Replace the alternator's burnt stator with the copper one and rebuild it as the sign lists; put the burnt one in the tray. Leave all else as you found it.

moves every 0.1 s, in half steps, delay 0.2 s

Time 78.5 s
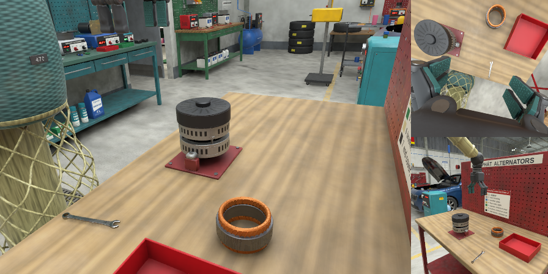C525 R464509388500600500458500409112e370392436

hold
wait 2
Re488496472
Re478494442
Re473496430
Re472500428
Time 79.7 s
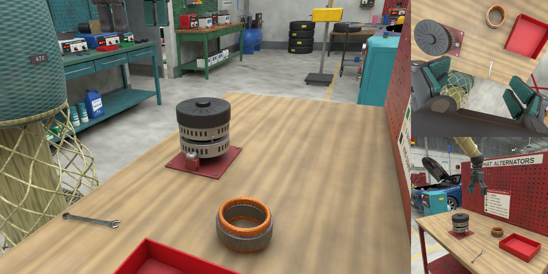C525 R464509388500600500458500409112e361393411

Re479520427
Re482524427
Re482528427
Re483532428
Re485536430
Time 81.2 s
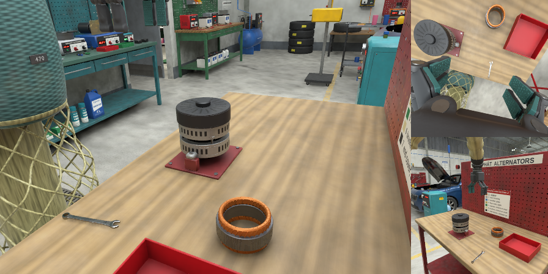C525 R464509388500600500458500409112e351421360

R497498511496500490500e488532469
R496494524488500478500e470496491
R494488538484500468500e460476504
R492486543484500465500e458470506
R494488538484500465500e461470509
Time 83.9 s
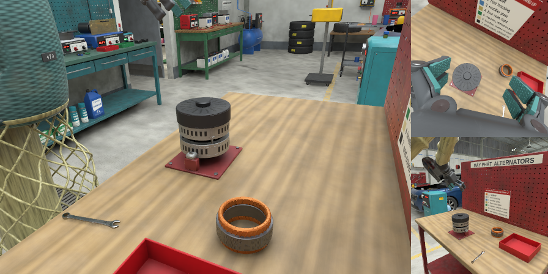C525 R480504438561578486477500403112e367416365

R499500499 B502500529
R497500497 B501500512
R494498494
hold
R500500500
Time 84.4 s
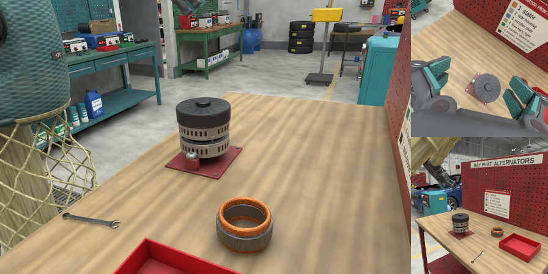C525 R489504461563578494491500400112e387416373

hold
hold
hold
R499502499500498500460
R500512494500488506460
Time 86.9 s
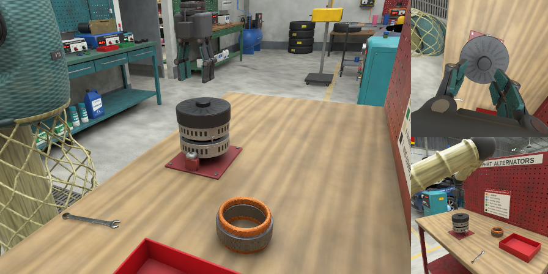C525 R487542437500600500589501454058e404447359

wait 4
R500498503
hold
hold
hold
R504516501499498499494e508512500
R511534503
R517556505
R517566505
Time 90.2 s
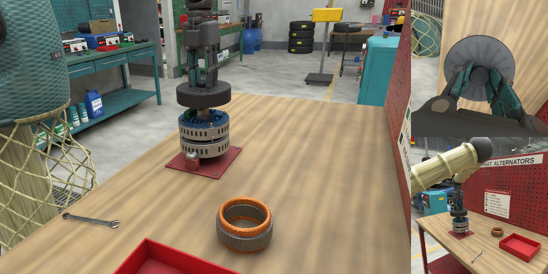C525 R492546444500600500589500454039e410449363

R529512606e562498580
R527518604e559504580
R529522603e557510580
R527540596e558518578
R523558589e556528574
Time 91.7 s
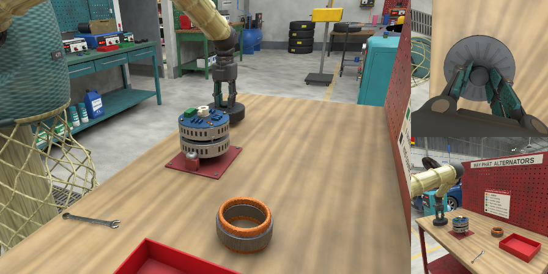C525 R510588509500600500589500455039e452471423

R500512500e503510500
Re500500500
hold
hold
R500500500
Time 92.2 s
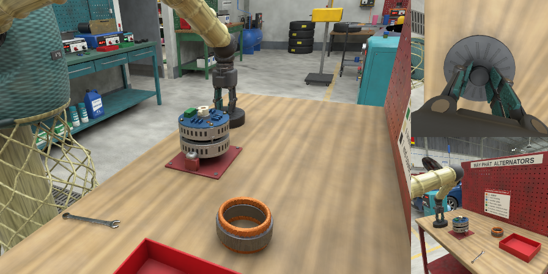C525 R510591509500600500589500454039e453473423

hold
hold
hold
R500500500500500500514
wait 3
R500492500
R500474500
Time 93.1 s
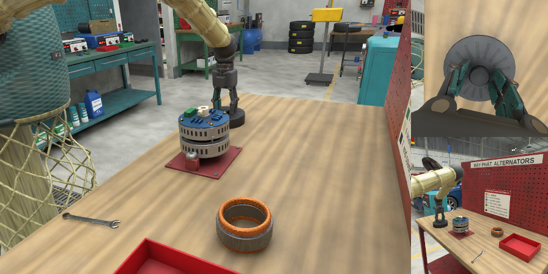C525 R510591509500600500589500455053e453473423

R497450489499500499500
R490430468e478458459
R482424441500500500495
R477432420
R476442407e456456416
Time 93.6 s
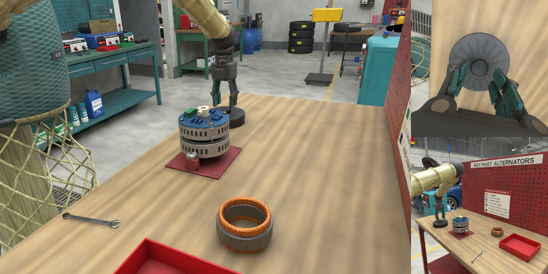C525 R509582506501600499589499455053e450466419

R474448406e453466413
R474448403e448468413
R473450401e443470415
R471452400e442474416
R473456399e439480416
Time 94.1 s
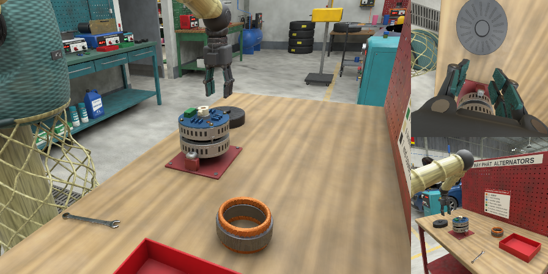C525 R503566483501600500589499455048e438455396

R473458399e436484419
R471462397e432488421
R473464399e434492425
R474468409e437496433
R479476424e448500447
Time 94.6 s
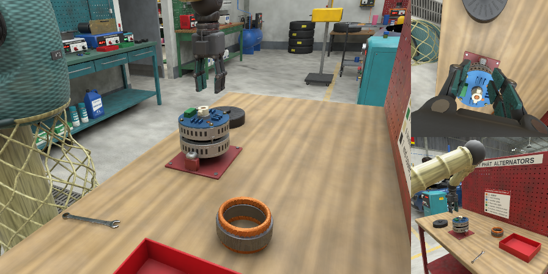C525 R494553453501600501589499455048e417449370

R488494452e470504468
R495504476e488504486
hold
R499502499
hold
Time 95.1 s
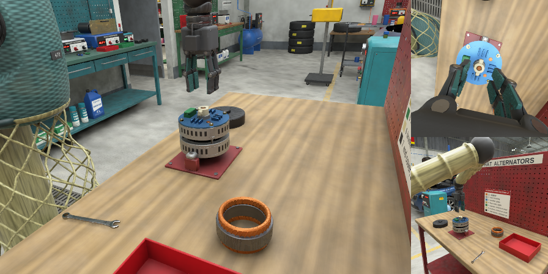C525 R491550439501600500589500455048e409450361

hold
hold
hold
hold
hold
hold
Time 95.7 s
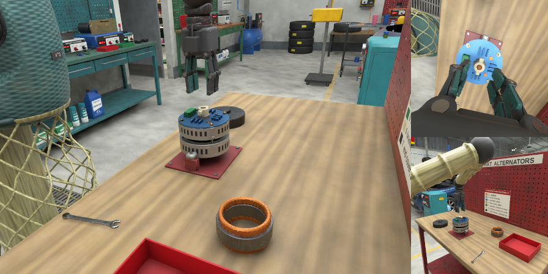C525 R491550438500600500589500455048e409450361

R500522500
R500544500499498501500
R500554500e518524501
R501552501500498500500
R499542501
R499528501
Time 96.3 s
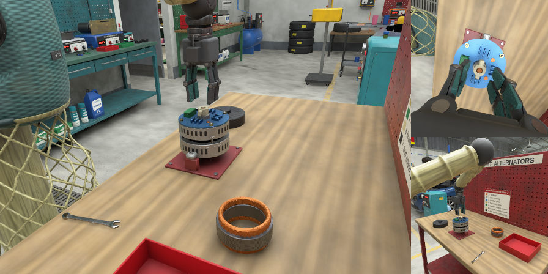C525 R491559438499600499590500455048e412454362

R499514501
hold
hold
R500502500500500500466
hold
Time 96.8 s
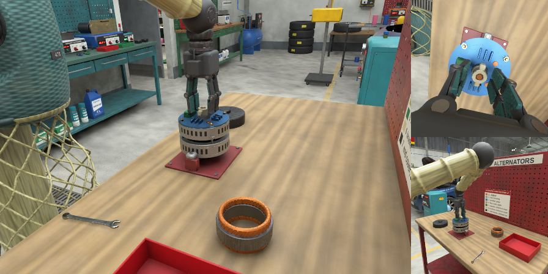C525 R491564438500600500590500456048e413455362

hold
hold
hold
hold
hold
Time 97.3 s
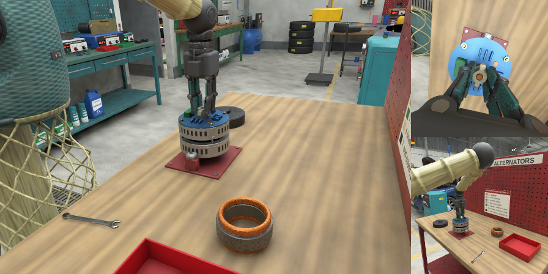C525 R490564438499600500590500456026e413455362

hold
R500488503
R501474501
R501456499e486486495
R507442493e483488492
R521454478
R536478460
R554500441
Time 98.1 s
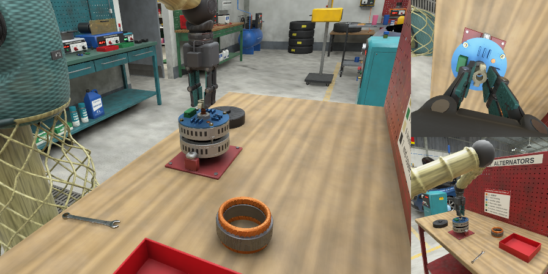C525 R491557437500600500590500456026e411453361

R562514430
R564518428e510530493
R561520431e511530494
R551530444e516530498
R539540460e517532500
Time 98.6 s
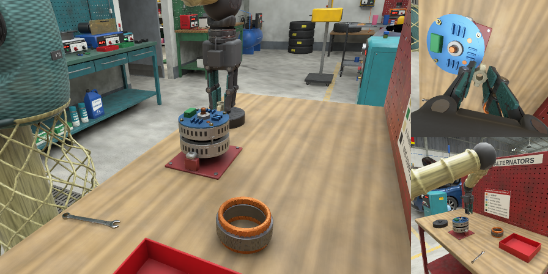C525 R507557420499600500590501456026e413459359

R533560465
R533576465
R532588464
R530592466e527552507
R522594474e524558504
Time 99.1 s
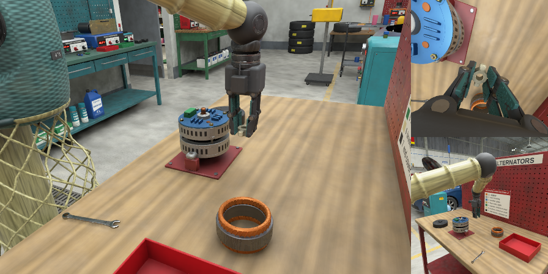C525 R516570409499600500590501456026e417467360

R514592486e521550507
R506576494e520540508
R501556501
R500536503
R499524501
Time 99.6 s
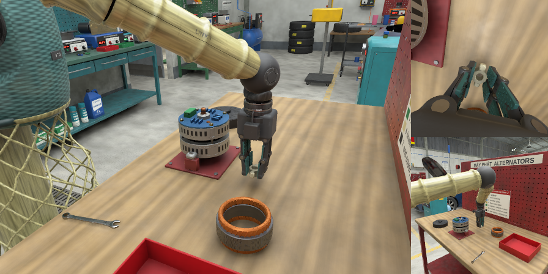C525 R522596403499600500590501456026e425482363

R499512501
R499502501
hold
hold
R499502501500500500514
hold
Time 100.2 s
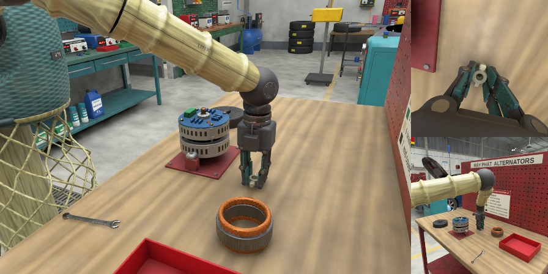C525 R522600403500600500590500456026e426483363

hold
hold
R499486501
R499466501
R497440503500502500500e484472490
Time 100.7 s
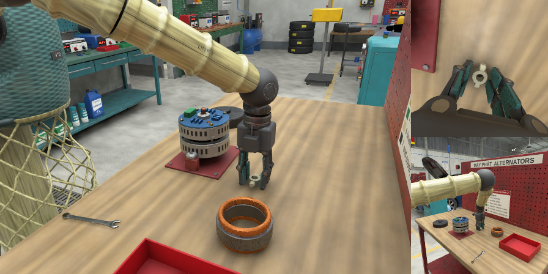C525 R522600403500600500590500456040e425483363

R494414506500506500500e479462488
R489398512500514500514e472446489
R478396523500524500500e474440495
R468402533500534500500e469436495
R457408542499546501500e469436498
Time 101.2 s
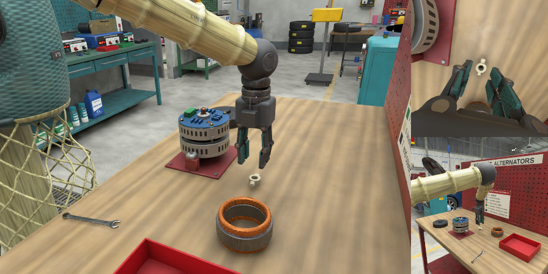C525 R521583404500600500587500451040e421474361

R447422552500558503500
R437436562501568501500
R431452569500576500500e473438510
R428468572501580501500e479442516
R426478573501582501500e483442523
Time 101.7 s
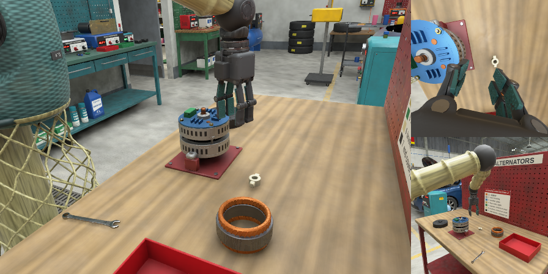C525 R506559418501600500550500413054e411453361

R426480573501582501500e486440529
R428480572501578501500e488442533
R436482563501570501500e489446534
R450490552500556503500e495458531
R468502533500536503500e500476523
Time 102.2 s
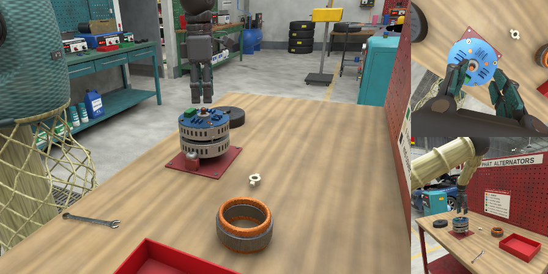C525 R489553435501600500485500401054e407440367

R483510517501520501500e503490511
R494508506e503498503
Re503502500
R499500501
hold
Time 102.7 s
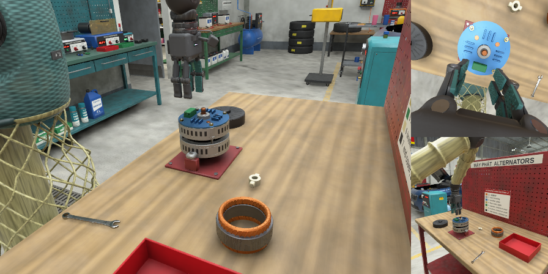C525 R481553443500600501455500410054e406433372

hold
hold
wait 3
R500522500499500499500
R501544501e521514510
R501556501497500500500e527520509
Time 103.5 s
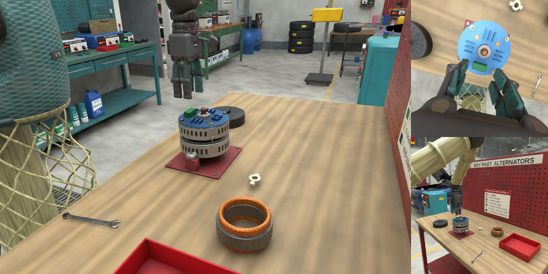C525 R481555443500600500456500410054e407434372

R500554500e526522508
R499542501
R499528501
R500514500
hold
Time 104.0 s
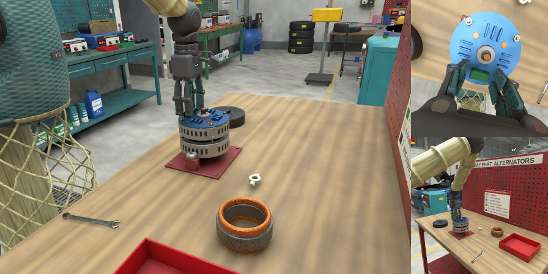C525 R481567443500600499456499410054e413438374

hold
R499498501500500500470
hold
hold
hold
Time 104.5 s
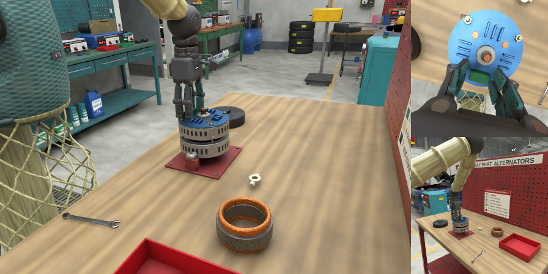C525 R481568443500600499456499410039e413438375

hold
hold
R500488500
R500474500
R499456501
R501448504e479484493
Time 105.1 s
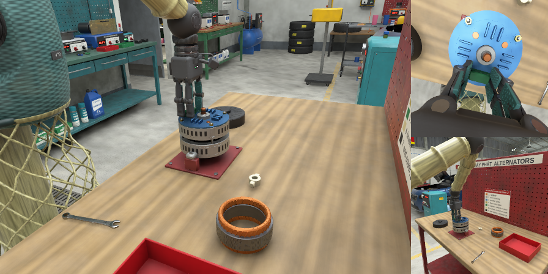C525 R481565443500600499456499410039e412437374

R514454514
R532468525
R552490544
R568508560e559518554
R575520564e568528560
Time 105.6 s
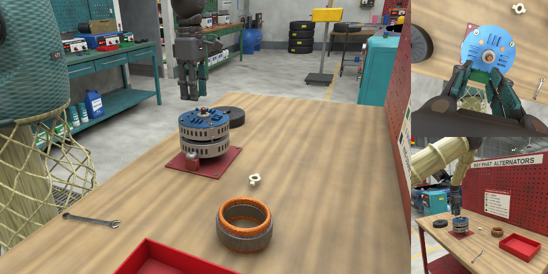C525 R487556448500600499456499410039e414434379

R578526564501500499500e568532562
R576532562e565536565
R570540562e561540564
R560558553e558548558
R552574544e556556551
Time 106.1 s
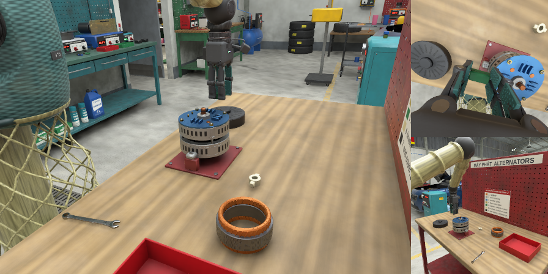C525 R506562463499600499456499410039e428442393

R544588535e550562546
R539592529e546564542
R527594524e539562535
R519592515e533558529
R509578508e523548519
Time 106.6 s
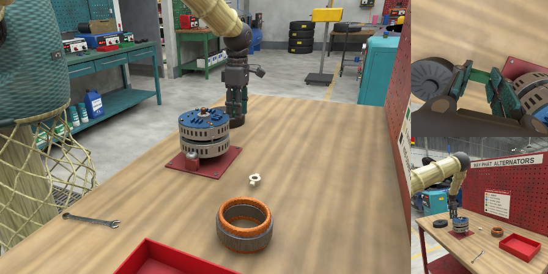C525 R519586474499600499456499410039e445461409

R501558501e514534511
R500538497e509522506
R499524499e506514503
R500512500
hold
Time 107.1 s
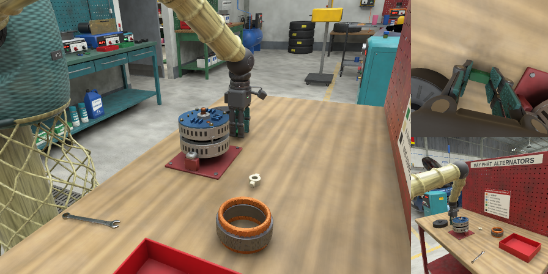C525 R520600475500600499456499410039e449469412

hold
R500500500
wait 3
R500500500500500500512
hold
hold
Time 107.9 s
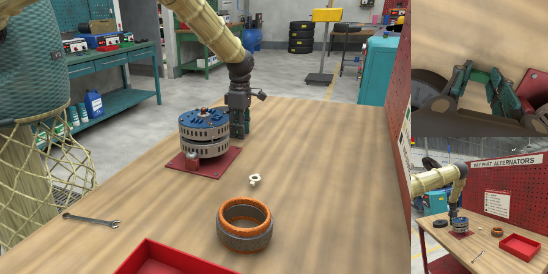C525 R520601475500600499456499410039e449470412

hold
hold
R499484501
R499462501
R497432497e483460486
R491410492e473448474
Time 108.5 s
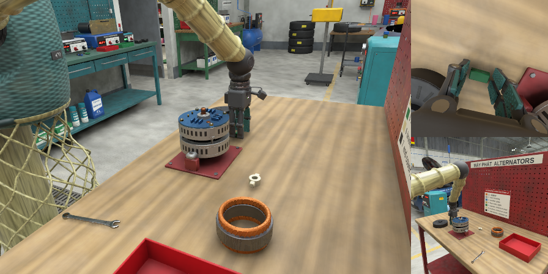C525 R520597475500600500456500410051e449467412

R483398481e464436465
R473400471500498500500e457434458
R467402465e451436453
R460408458499498501500e447440449
R448424447500496503500e442448439
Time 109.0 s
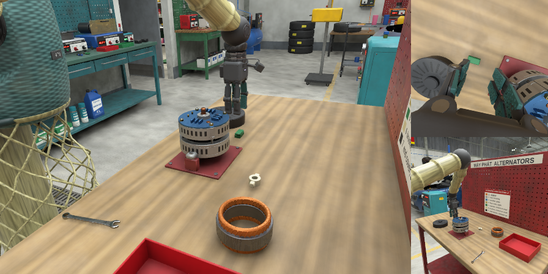C525 R516574471501600500456500410051e441454405

R438444435500496503500e437456430
R431466425499496501500e434466425
R426480421499494501500e432474423
R425490419e431482422
R425496419500496503500e431490422
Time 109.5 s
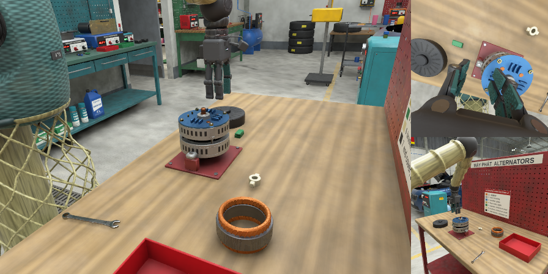C525 R498558452501600499460500408051e421439383

R424502418499494501500e428494422
R424504418499494501500e425498425
R424506418499496501500e422504428
R425512419499496501500e422510431
R425520422499496501500e424516432
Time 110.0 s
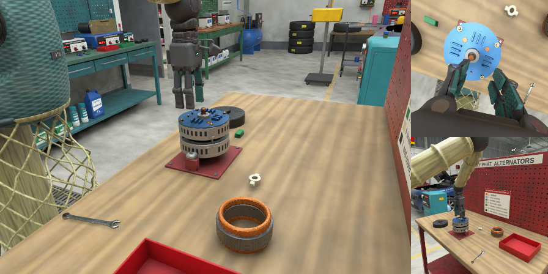C525 R478558430501600500464500407051e400438362

R428528422499496501500e424524432
R426532421499494501500
R426534421
R429534423499496501500e418542438
R428536425499496501500
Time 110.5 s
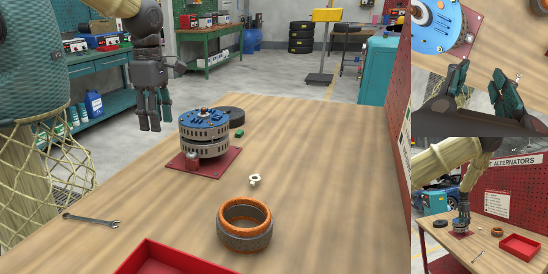C525 R458565409501600500468500405051e378444344

R428536422499496501500
R428536422499496501500e400558445
R432532429499496501500e404566452
R441528437499496501500e410562461
R447526443499496501500e422548475
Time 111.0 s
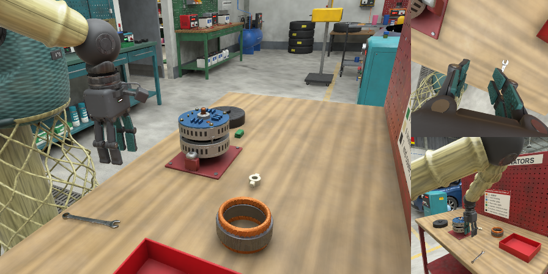C525 R441573391501600500472501404051e357456331

R448526447497496503500e442500494
R451524450e468444516
R460522455497498500500e491416530
R473522471e510430530
R484516485e514456520
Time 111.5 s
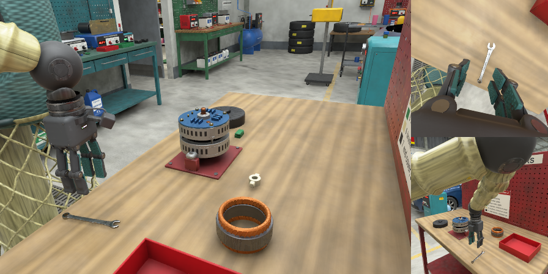C525 R426581375501600500475500403051e338457328

R493508493499500501500e513480510
hold
R500500500
hold
hold
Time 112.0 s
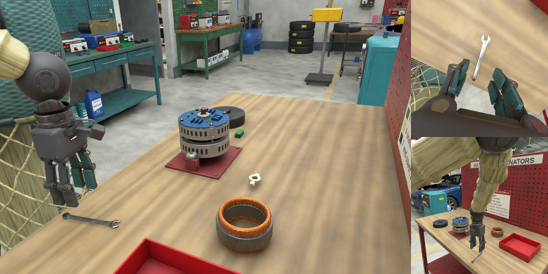C525 R424584373500600500475500403051e340451330

hold
hold
hold
hold
R501516504500500500473e523490508
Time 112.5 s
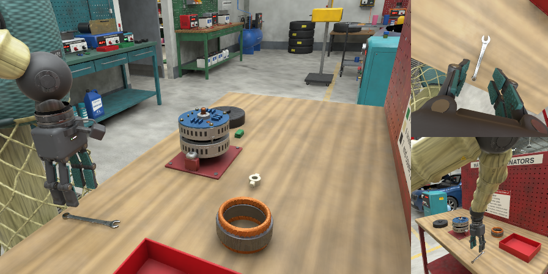C525 R424584373500600500476500403051e340451330

R502536507500498500500e551480516
R503556506e575476523
R503564503e571494516
R501556501e547516501
R499540499
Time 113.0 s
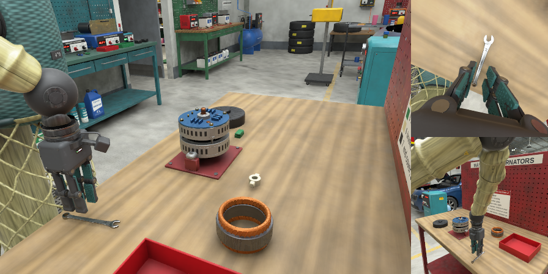C525 R425595374500600499476499403024e354448334

R499526501
R500520503
R500510503
R500510500500500500500
hold
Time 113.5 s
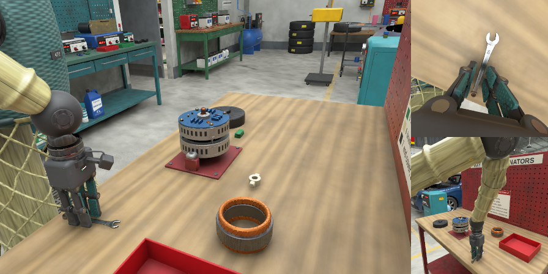C525 R424601374500600500476500403024e358452333

hold
R499508499500500500490
R499508499500500500490
R499508499500500500490
R500508497497500500486
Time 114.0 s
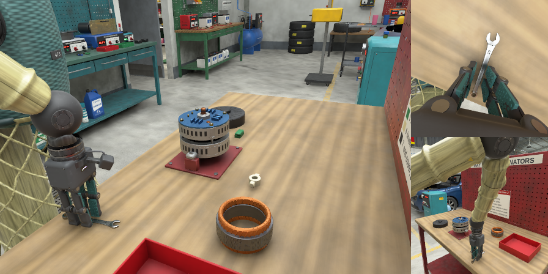C525 R424601375500600501476501403014e358452333

hold
hold
R499508496500500500500
hold
hold
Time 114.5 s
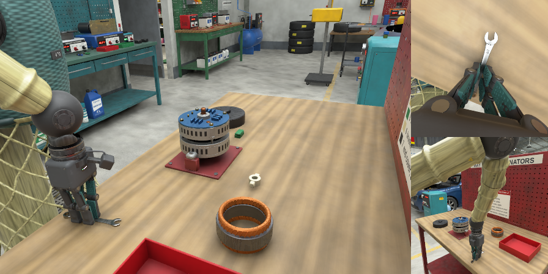C525 R425601375500600501476501403010e358452333

R500488500497502500500e494492503
R504466507497504500500e489478509
R519444532500512500500e499466516
R534434557500522500500e520462522
R545432571500530500500e537460530
